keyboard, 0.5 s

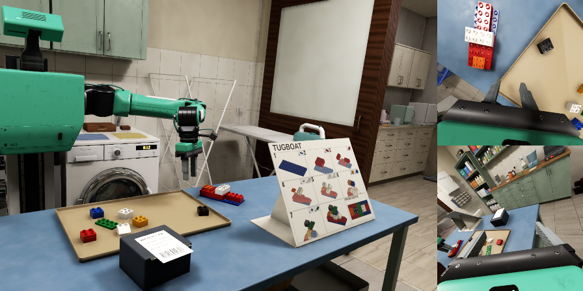R -544 203 677, 89 27 -37, -44 33 -83, 110. L -75 335 1091, 9 100 -4, -44 1 -90, 43. Base. Camera 431, 2 20 98, 100 -8 0

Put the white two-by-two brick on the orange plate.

L> a77 f6 s82 k3 q1 l6
